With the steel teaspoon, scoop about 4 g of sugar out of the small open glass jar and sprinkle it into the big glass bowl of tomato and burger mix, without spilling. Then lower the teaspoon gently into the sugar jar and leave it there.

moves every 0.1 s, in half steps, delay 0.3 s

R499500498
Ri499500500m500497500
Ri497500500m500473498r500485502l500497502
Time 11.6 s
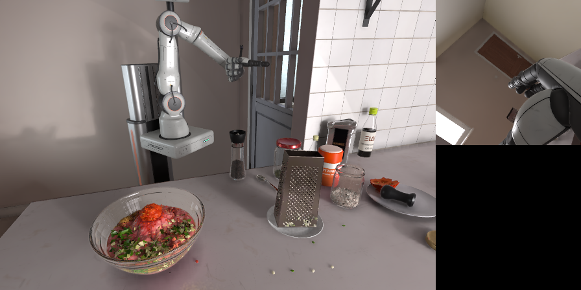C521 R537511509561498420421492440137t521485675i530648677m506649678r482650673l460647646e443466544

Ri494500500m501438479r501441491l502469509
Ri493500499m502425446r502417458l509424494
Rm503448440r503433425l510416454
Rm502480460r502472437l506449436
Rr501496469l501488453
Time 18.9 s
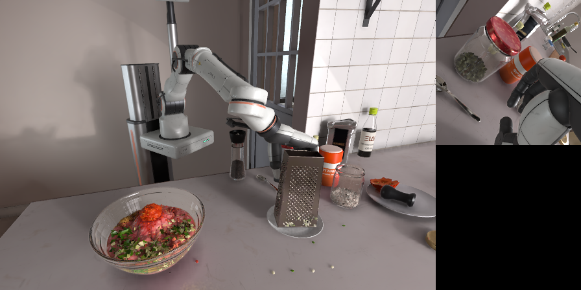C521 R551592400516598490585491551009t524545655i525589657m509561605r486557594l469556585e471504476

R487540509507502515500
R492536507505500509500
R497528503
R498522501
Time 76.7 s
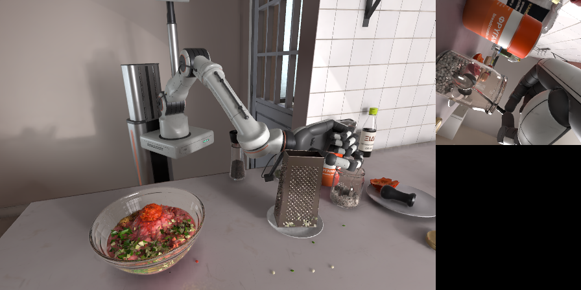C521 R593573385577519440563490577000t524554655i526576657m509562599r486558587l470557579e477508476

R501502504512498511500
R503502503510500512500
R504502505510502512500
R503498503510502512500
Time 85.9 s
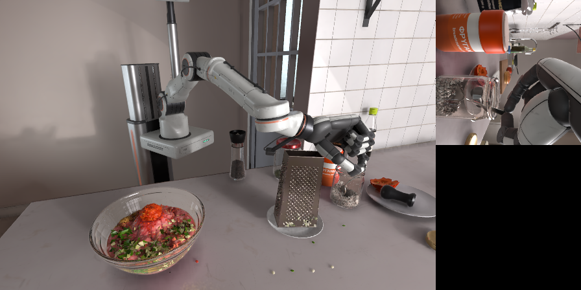C521 R594577384563560451572479566000t525553656i528574655m510564590r486561580l469559573e479511476

hold
hold
hold
Ri501495499
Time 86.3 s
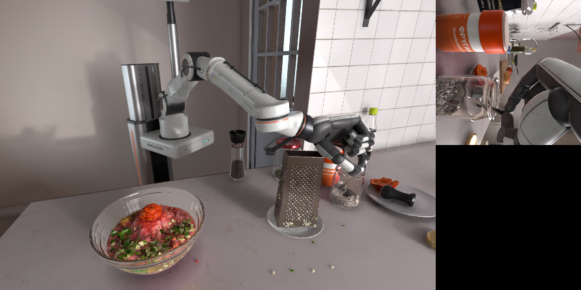C521 R594577384563560451572479566000t524553656i527574655m510564589r485561579l468559572e479511476

hold
hold
hold
hold
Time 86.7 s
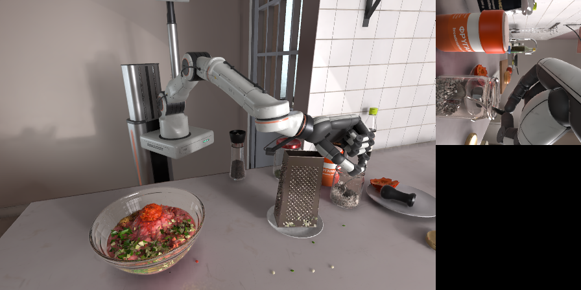C521 R594577384563560451572479566000t525553656i527574655m510564589r485561579l468559572e479511476

hold
hold
hold
Rt502513492i500496500
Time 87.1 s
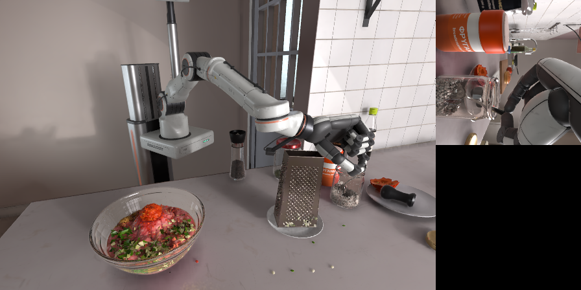C521 R594577384563560451572479566000t525553656i527574655m510564589r485561579l468559572e479511476

hold
hold
hold
hold
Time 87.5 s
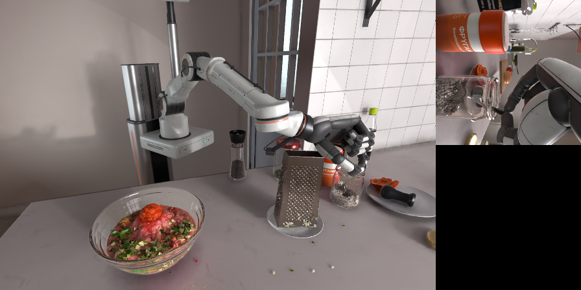C521 R594577384563560451572479566000t524553656i527575656m510564589r485561579l468559572e479511476

hold
hold
Ri501493496
Rt502509495
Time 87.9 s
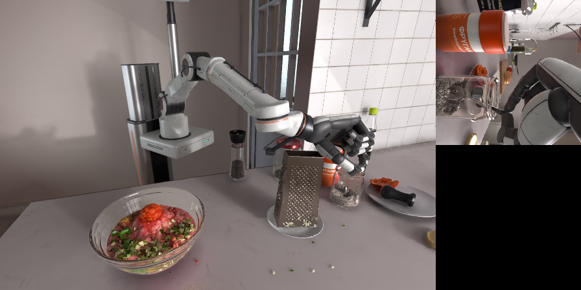C521 R594577384563560451572479566000t524554656i526576658m510564589r485561579l468559572e479511476

Rt501504498i501494496m500500501r500500501l501500501
Rt501502499i501495496m499499504r500499503l502499503
Rm499498506r500498505l502498504
hold
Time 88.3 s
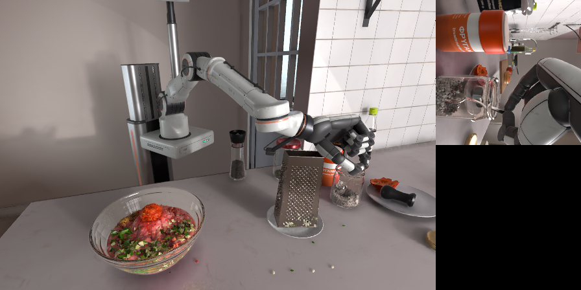C521 R594577384563560451572479566000t524556653i526578659m510564589r485561580l468559572e479511476

Rm500500504r500499503l501499503
hold
hold
hold
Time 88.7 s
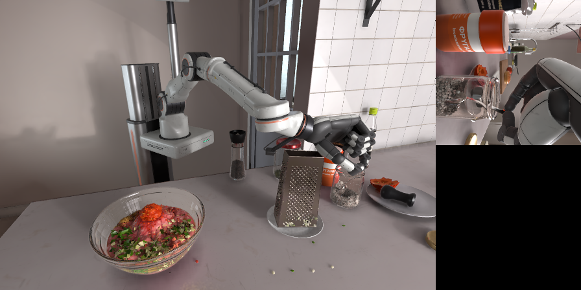C521 R594577384563560451572479566000t525556653i526578658m509562595r486559585l470557577e479511476

hold
hold
Rm500500501r500499501l500500501
hold
hold
Rt500502500i501494496m500500501l501500500
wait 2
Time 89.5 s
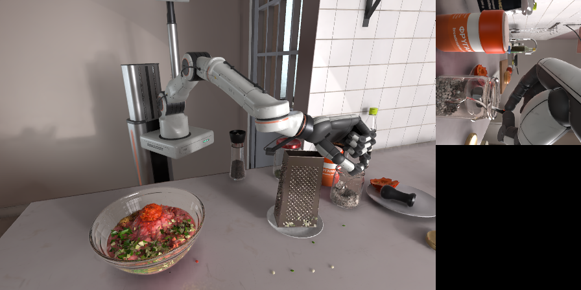C521 R594577384563560451572479566000t525556653i526578658m509562597r486558587l469557579e479511476

hold
hold
hold
hold
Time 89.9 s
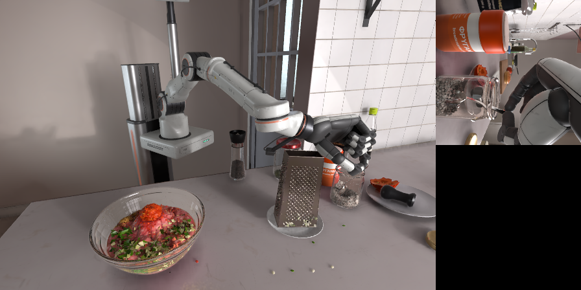C521 R594577384563560451572479566000t524555654i526578658m509562598r486558587l469557579e479511476

hold
hold
hold
hold
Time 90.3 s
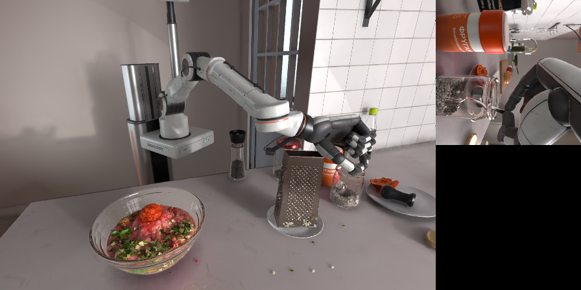C521 R594577384563560451572479566000t524555654i526578658m509562598r486558587l469557579e479511476

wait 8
Rt500501500i501494496
hold
hold
hold
hold
Rt501505498
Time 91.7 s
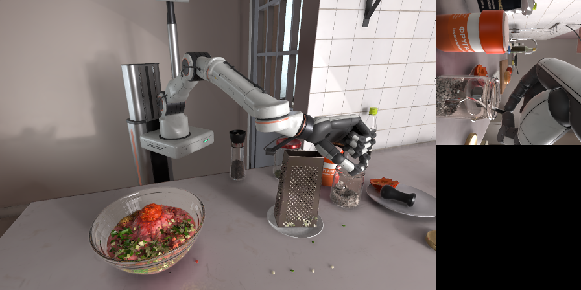C521 R594577384563560451572479566000t524554655i526577657m509562598r486558587l469557579e479511476

hold
Rt501506497i501494497m500500498r500501498l501501499
hold
Rt501507497m500501497r500501497l500501498
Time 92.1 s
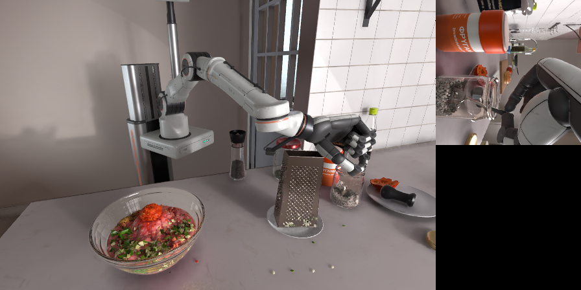C521 R594577384563560451572479566000t524554655i526576656m509562598r486558587l469557579e479511476

Rt501508496i502493496m500501497l500501498
hold
Rt501510495i501492496m500500498r500501498l501500498
hold
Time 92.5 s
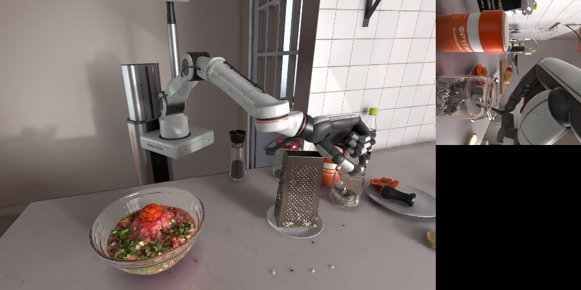C521 R594577384563560451572479566000t524554656i526576656m509563595r486559584l469558577e479511476

Rt501511494i501491495m500501497r500501497l500501498
hold
hold
hold
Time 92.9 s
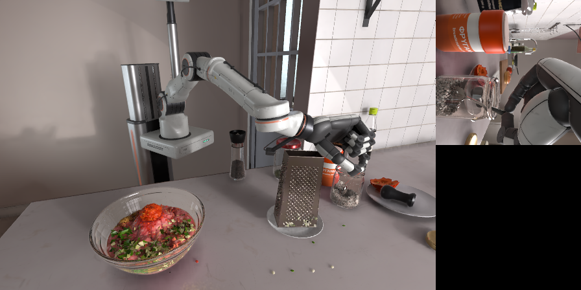C521 R594577384563560451572479566000t524553656i526576656m509563592r486560582l470558575e479511476

Rm500500499r499501499l500500499
hold
hold
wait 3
Rt501512494i501492496
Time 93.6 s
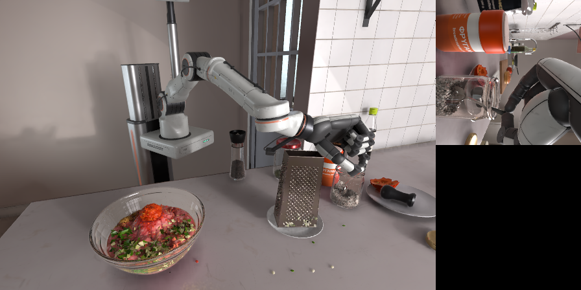C521 R594577384563560451572479566000t524553656i526576656m509564589r485561580l468559573e479511476

hold
hold
hold
hold
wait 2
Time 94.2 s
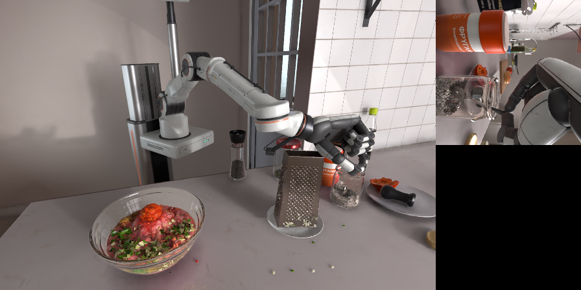C521 R594577384563560451572479566000t524554656i526576656m509564589r485561580l468559573e479511476

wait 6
R498496504496500495500
R497496505492502491500
R495498507487504488500
R495498507481504484500t501512493i501492497
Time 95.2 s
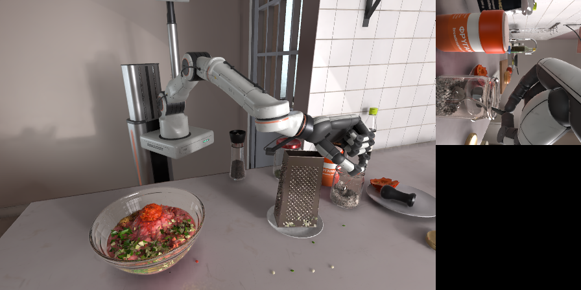C521 R594577384563560451572479566000t524554656i526576656m509564589r485561580l468559573e479510476

R495496507483506483500
R494494505484506485500
R497492505487504488500
R498494504489502491500
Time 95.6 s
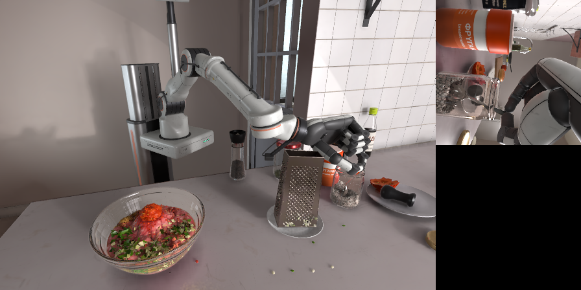C521 R594575384567547443572479566000t524554656i526576657m509564589r485561580l468559573e478505479

R497494503492500494500
R498494501495500497500
R498496501497500497500
Rt502508495i501494496l501500500
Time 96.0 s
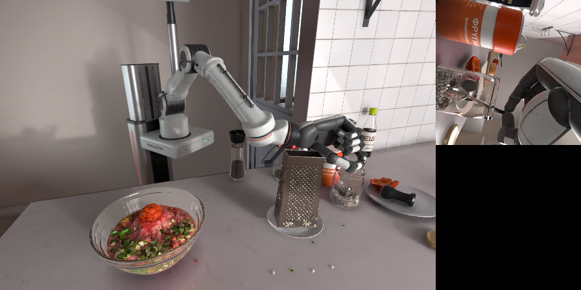C521 R593574385569536437572479566000t524554655i526576658m509564589r485561580l468559573e477504480

Rt502504498i501496498m500499503r500499502l502499502
Ri501496497m500499505r500498504l502498503
Rm500499506r500498505l501498504
hold
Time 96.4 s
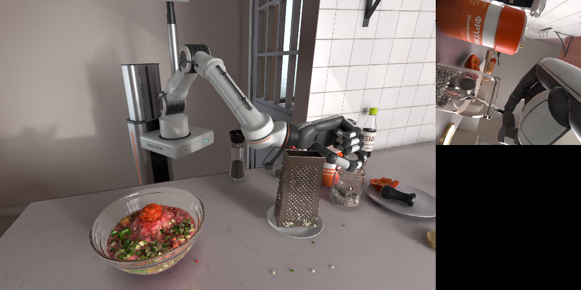C521 R593573385569533436572479567000t524555654i526577658m509564589r485561580l468559573e477504480

Rm500500503r500500502l501500502
hold
hold
hold
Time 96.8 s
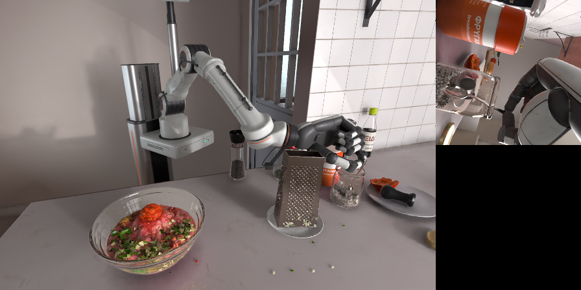C521 R593573385569533436572479567000t524555654i526577658m509562596r486559585l469557577e477504480

hold
hold
Rm500500501r500499501l501500501
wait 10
Rt501503499i501495497
hold
hold
hold
hold
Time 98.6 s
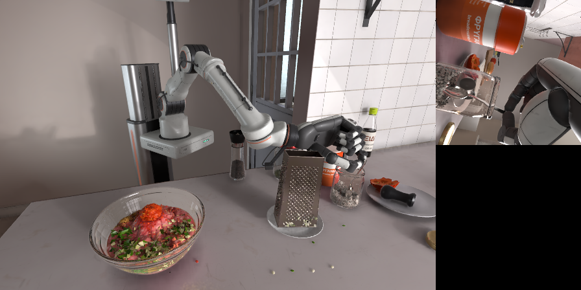C521 R593573385569533436572479567000t524555654i526577658m509562598r486558587l470557579e477504480

hold
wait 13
Rt501502500i501494496
hold
hold
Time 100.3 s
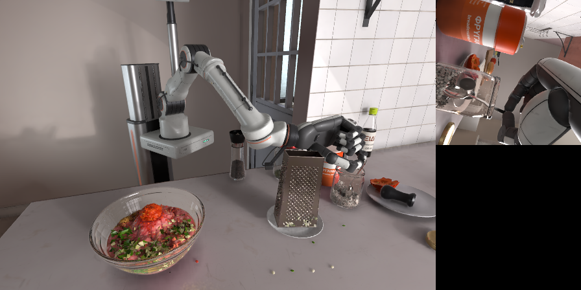C521 R593573385569533436572479567000t524555654i526577658m509562598r486558587l470557579e477504480

hold
hold
hold
hold
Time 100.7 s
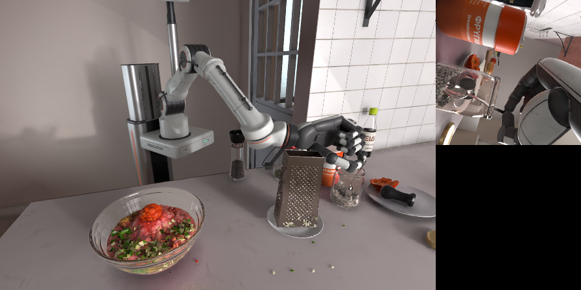C521 R593573385569533436572479567000t524555654i526576657m509562598r486558587l470557579e477504480

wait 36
R498496501503502503500
R498496501505502506500
R498496504507502508500
R498496504509502508500
R500496503511502509500
R497498500511502509500
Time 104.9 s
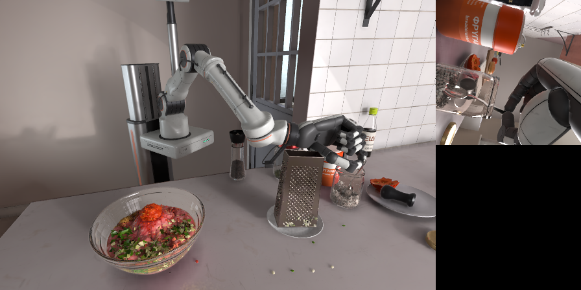C521 R593573385568537436573479565000t524555655i526576657m509562598r486558587l470557579e477503480

R497498500509504508500
R497498500511504506500
R498498501511502506500
R499500498510502505500
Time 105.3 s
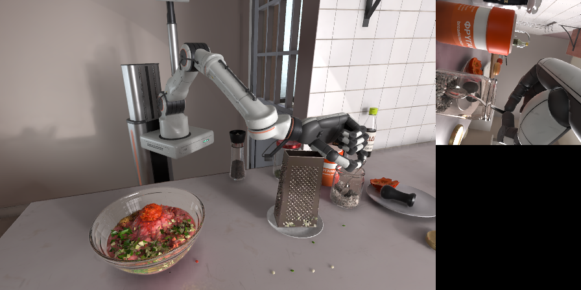C521 R593574385564546439575479563000t524555655i526576657m509562598r486558587l470557579e477502481

R499500498511502504500
R498500501511500504500
R498498501510500505500
R499498498510500505500
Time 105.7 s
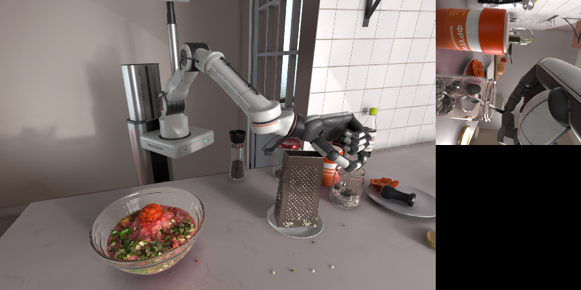C521 R593575385561554442577477559000t524555655i526576657m509562598r486558587l470557579e478503481

R500496497512500505500
R502496496512500505500
R502496496511500504500
R500496497508500503500
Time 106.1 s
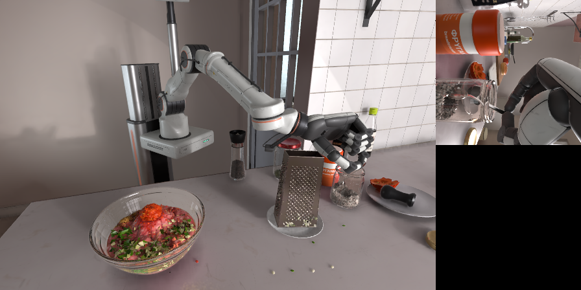C521 R593575385559561447578475558000t524555655i526576657m509562598r486558587l470557579e478505479

hold
hold
hold
hold
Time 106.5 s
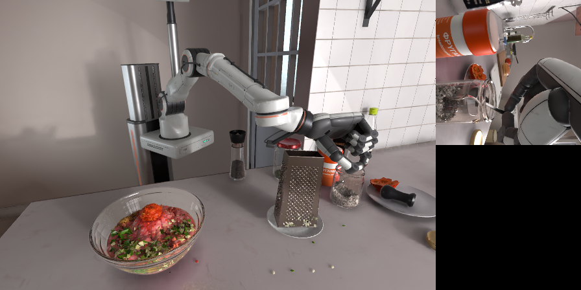C521 R593575384557567451579474556000t524555655i526576657m509562598r486558587l470557579e479508478

hold
hold
hold
hold
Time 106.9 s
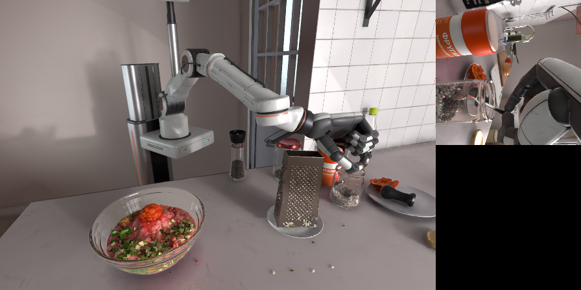C521 R593575384557566451579474556000t524555655i526576657m509562598r486558587l470557579e479508478

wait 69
R500496500503500503500
R502494499505502506500
R502492496508502509500
R502492496511504509500
R501494492511506506500
R501494492511510504500
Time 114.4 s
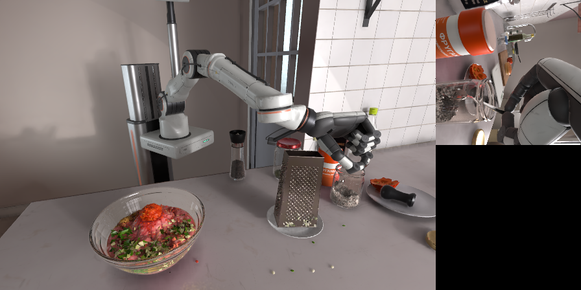C521 R594575383554570453580475554000t524554655i526576657m509562598r486558587l470557579e480509477

R498494491511512504500
R498492491511512504500
R496492490512514505500
R497492487515518505500
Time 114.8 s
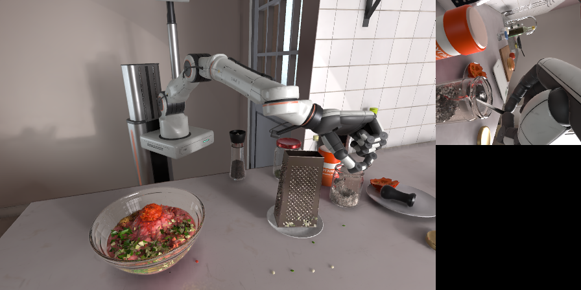C521 R594575381547577457585474547000t524554655i526576657m509562598r486558587l470557579e481512476

R494494484518520506500
R493496482520522504500
R490498482521522503500
R488496484520524501500
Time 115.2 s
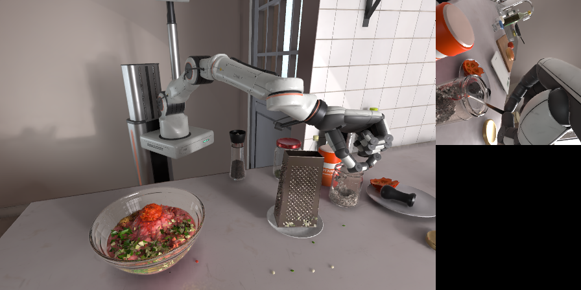C521 R592574378539584461591473532000t524554655i526576657m509562598r486558587l470557579e482515475

R487500485520524501500
R487498485520524501500
R483498483518524500500
R480496483517526498500
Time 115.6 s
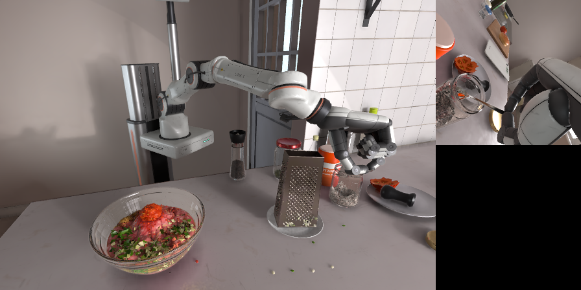C521 R590575375531590469595472512000t524554655i526576657m509562598r486558587l470557579e483519473

R477494486517526498500
R478496487517526498500
R480502489519524497500
R481502490522520494500
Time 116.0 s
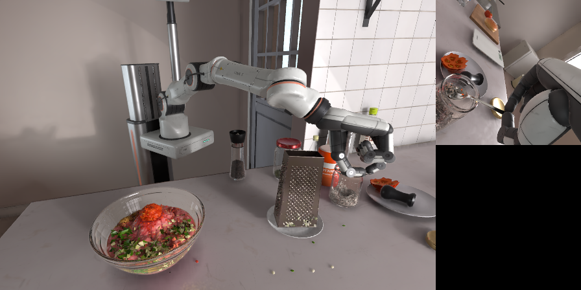C521 R586575371526594477595471489000t524554655i526576657m509562598r486558587l470557579e482519473

R483498493519514494500
R488492495515510495500
R493484501509506498500
R495476504
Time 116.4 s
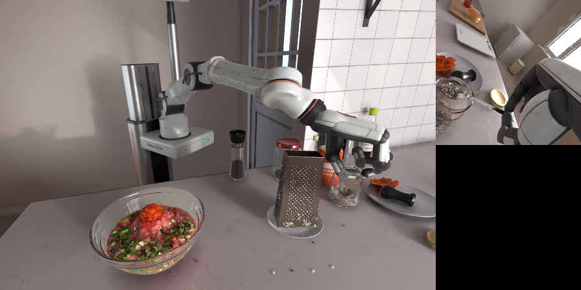C521 R582576369526596488591472471000t524554655i526576657m509562598r486558587l470557579e480519471

R498474507500502500500
R498478504
R498488504498500501500
hold
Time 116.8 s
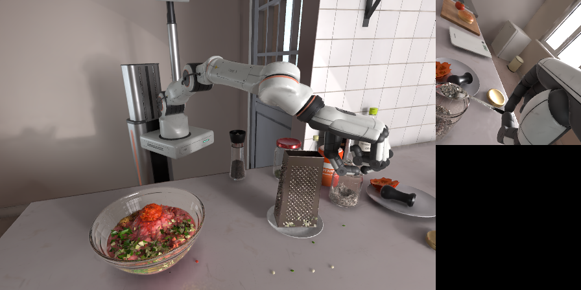C521 R581572369527596491590472466000t524554655i526576657m509562598r486558587l470557579e480519471

hold
hold
hold
hold
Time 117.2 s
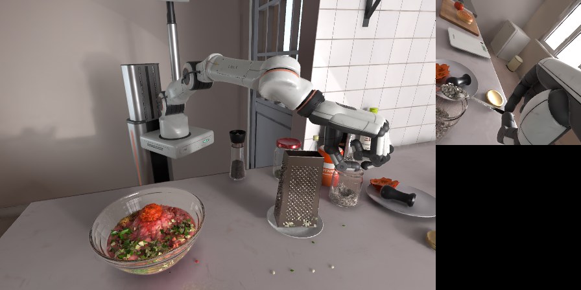C521 R581571369526596491590472467000t524554655i526576657m509562598r486558587l470557579e480518472

R500494506502500499500
R499492508504502499500
R500486513507504499500
R499482517508504501500
R497478518508506501500
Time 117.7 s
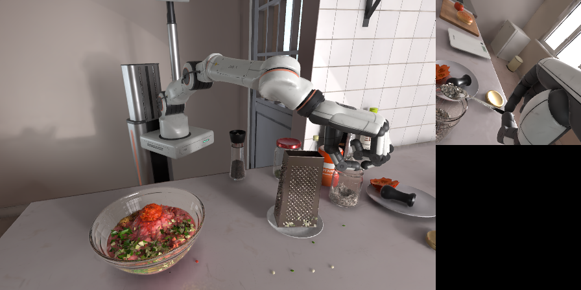C521 R581570370527596492590472466000t524554655i526576657m509562598r486558587l470557579e480518472

R496476520510506499500
R491474521513506500500
R487474522513508500500
R479472521513510500500
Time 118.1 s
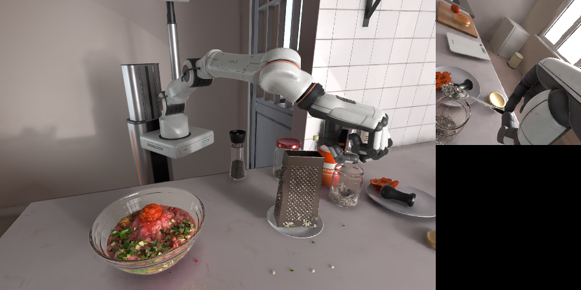C521 R581566374527596497588475460000t524554655i526576657m509562598r486558587l470557579e480515473

R472470519513510500500
R462470514514510498500
R454474511513510500500
R444476503510508499500
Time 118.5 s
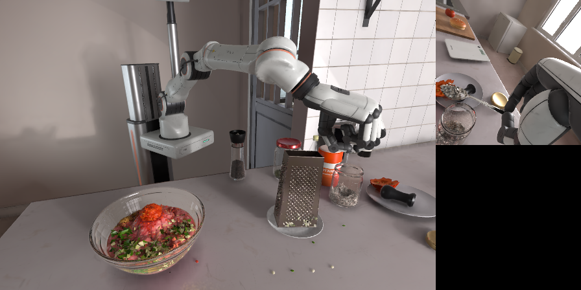C521 R577560378527596505585478452000t524554655i526576657m509562598r486558587l470557579e477507477

R436478497507508499500
R430484489504508499500
R430486484503506500500
R429490479501506502500
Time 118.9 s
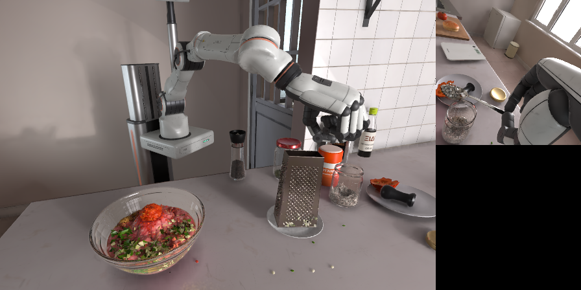C521 R566555379529595510581481444000t524554655i526576657m509562598r486558587l470557579e470499480

R427492476500506500500
R422494477500504500500
R421496476500504500500
R421498476498504501500
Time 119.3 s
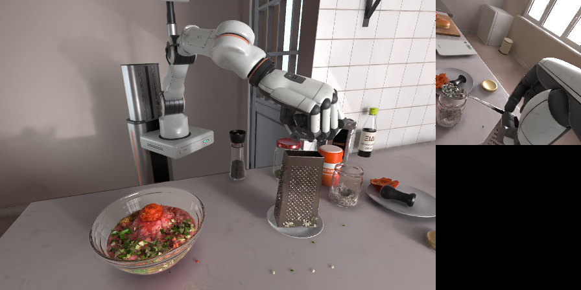C521 R551553374530595509578481440000t524554655i526576657m509562598r486558587l470557579e463495481

R418500473498506501500
R417504471501506502500
R414508471501506502500
R416512473501506502500
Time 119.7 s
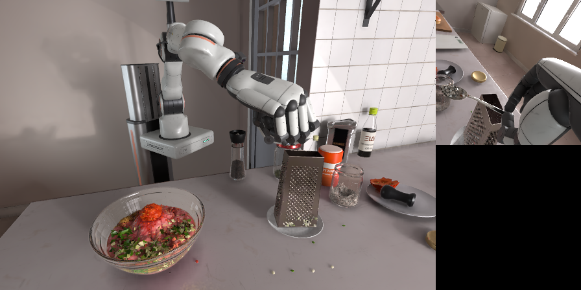C521 R533553368531595507575480437000t524554655i526576657m509562598r486558587l470557579e457493480

R416516473503506500500
R417522471503506500500
R414528471501506502500
R416526473501506502500
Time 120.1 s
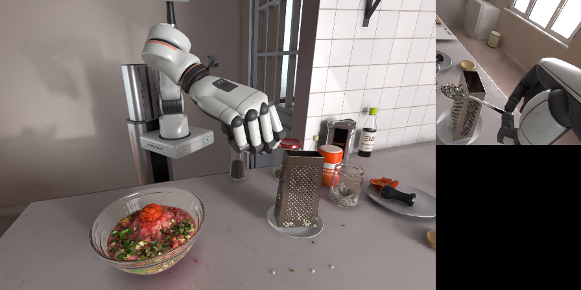C521 R515556361531595507572481434000t524554655i526576657m509562598r486558587l470557579e450494477

R417524471500508500500
R419520470500508500500
R420518471500508500500
R420518471500506500500
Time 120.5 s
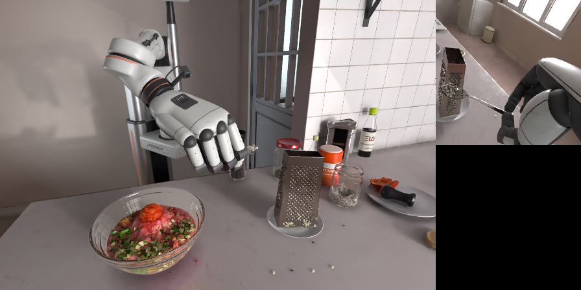C521 R496562354531595506569482430000t524554655i526576657m509562598r486558587l470557579e443498473

R421514473497506500500
R421512473497508500500
R424510473497508500500
R430510474497508500500
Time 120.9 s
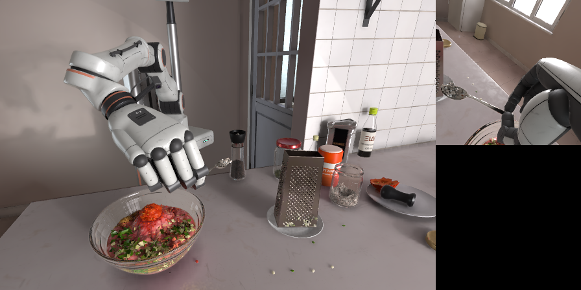C521 R478567347532595504565481426000t524554655i526576657m509562598r486558587l470557579e436503469

R430510474497506500500
R431506475496506501500
R434504475494506502500
R441502477493504504500t501504498i501496498
